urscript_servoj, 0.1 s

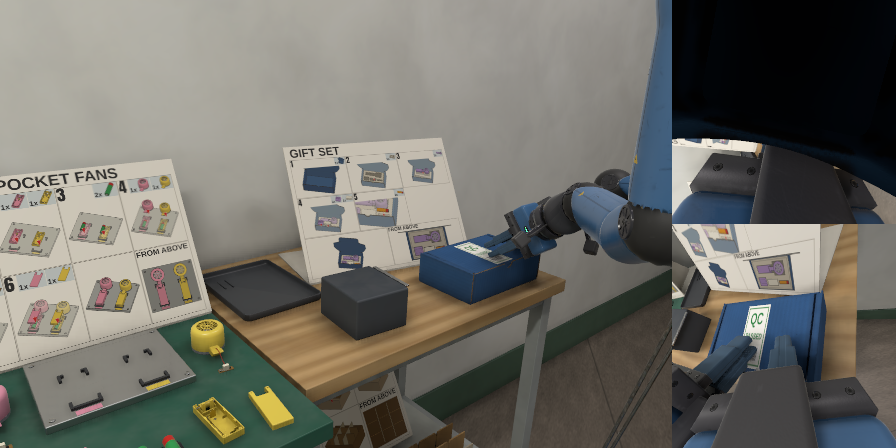R joints -19 -9 94 27 -39 -13, 488 -6 81, 60 51 -62, 42 -86 -30, 0. L joints -39 -11 96 -45 -54 -26, 473 63 83, 78 11 -61, -61 -8 -79, 10. Torso joints 781. Base. Camera -278 865 468, 83 -47 -31, -49 -87 2
servoj([-0.3314, -0.1584, 1.6488, 0.4791, -0.6786, -0.2304]) # right
rq_move(255) # right
servoj([-0.6749, -0.1871, 1.6797, -0.7861, -0.9413, -0.4623]) # left
rq_move(229) # left
set_torso([0.781])
set_base([0.000, 0.000, 0.0000])

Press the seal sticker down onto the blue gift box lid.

servoj([-0.3326, -0.1459, 1.6084, 0.4678, -0.6853, -0.2257]) # right
servoj([-0.7213, -0.2226, 1.7069, -0.7732, -0.9855, -0.4386]) # left
rq_move(222) # left
set_torso([0.779])
